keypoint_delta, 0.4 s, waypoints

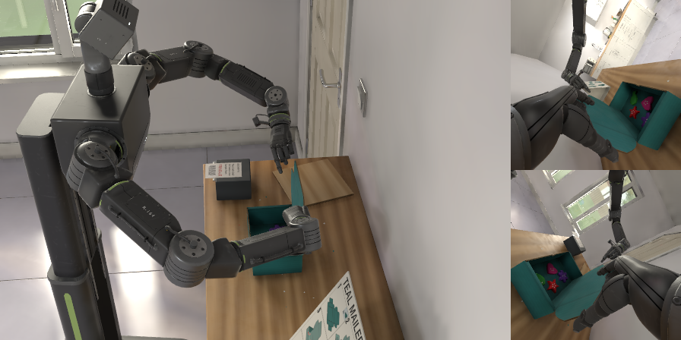R 81 1207 1334, 18 89 43, -34 -35 87, 57, tips 13 -8 104, 13 86 105, 5 37 62, -9 33 56, -18 33 50. L 56 1208 1610, 25 88 -40, 19 36 92, 57, tips 13 8 104, 13 -87 105, 5 -37 63, -8 -34 56, -18 -33 50. Base. Camera 1397, -1 60 80, 100 2 0

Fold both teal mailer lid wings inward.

R521509515501499502504503495t500500500i500500500m500500500r500500500l500500500 L524510489500497498502501506t500500500i500500500m500500500r500500500l500500500 B500500500
